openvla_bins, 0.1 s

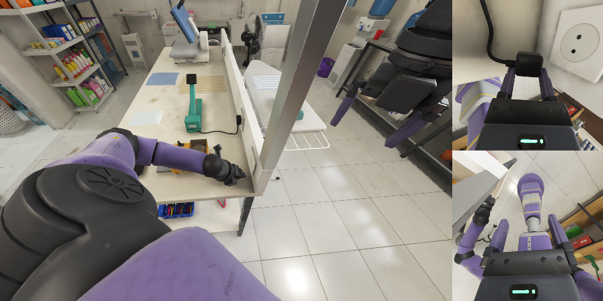R 220 -36 240, 0 66 75, 77 48 -42, 68. L 43 101 573, 47 33 82, 86 -36 -35, 39. Camera 1453, 0 -65 -76

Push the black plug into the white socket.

128 128 128 128 128 128 255 127 126 128 130 138 118 5
